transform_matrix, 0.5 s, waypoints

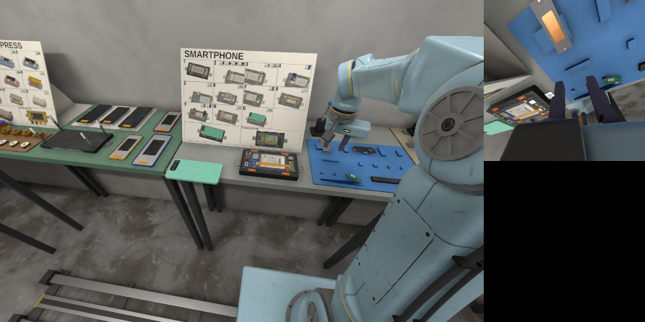R 474 -7 69, 0 -1 -100, -28 -96 1, 31. Base. Head 8 46. Camera 20 196 427, 69 10 -72, 14 -99 0
matrix: 0.961 -0.278 0.001 0.474 -0.278 -0.961 -0.010 -0.007 0.003 0.009 -1.000 0.069; gripper: 0.031
base: 0.000 0.000 0.000
head: 0.141 0.802

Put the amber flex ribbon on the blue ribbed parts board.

matrix: 0.578 -0.815 0.022 0.417 -0.813 -0.579 -0.064 0.035 0.065 0.020 -0.998 0.069; gripper: 0.018
base: 0.000 -0.001 0.000
